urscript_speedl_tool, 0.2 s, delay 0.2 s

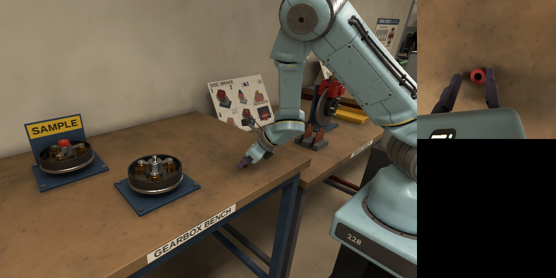R 132 411 733, -55 78 29, 47 0 88, 46. Base. Camera 431, 0 42 91, 100 -1 0

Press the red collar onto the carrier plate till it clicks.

speedl(in_tool([0.006, -0.002, 0.000, -0.03, 0.01, -0.03]), a=5)
rq_move(233)
set_base([0.000, 0.000, 0.00])
